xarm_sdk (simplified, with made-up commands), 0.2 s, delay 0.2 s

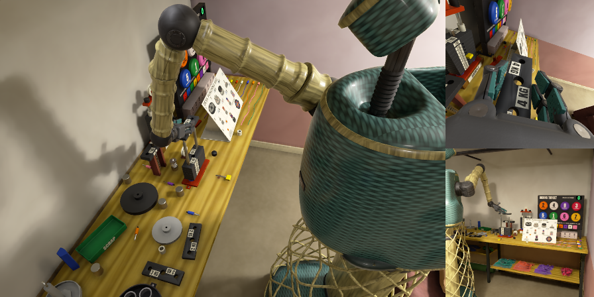R 608 -521 344, -30 -84 -46, -94 33 0, 56. Base. Camera 407 550 1194, 3 -72 -69, -100 3 -7
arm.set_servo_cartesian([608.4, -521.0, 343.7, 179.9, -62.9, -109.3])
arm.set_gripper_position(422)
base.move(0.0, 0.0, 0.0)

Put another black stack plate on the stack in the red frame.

arm.set_servo_cartesian([608.2, -519.2, 324.9, 179.2, -63.5, -108.6])
arm.set_gripper_position(348)
base.move(0.1, 0.0, 0.0)
